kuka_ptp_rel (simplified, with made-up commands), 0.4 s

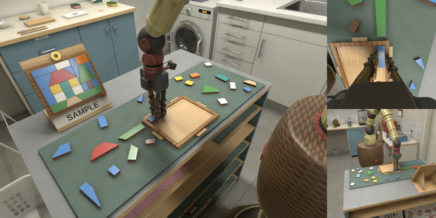R joints -8 24 33 92 0 31 -70, 582 80 44, 0 0 -100, 98 -20 0, 22. Torso joints 254. Camera 205 543 545, 46 -62 -63, -82 -57 -4

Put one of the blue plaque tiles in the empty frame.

PTP_REL {A1 0.00, A2 -0.14, A3 0.02, A4 0.13, A5 -0.09, A6 0.04, A7 0.06}
GRIP(37.5)
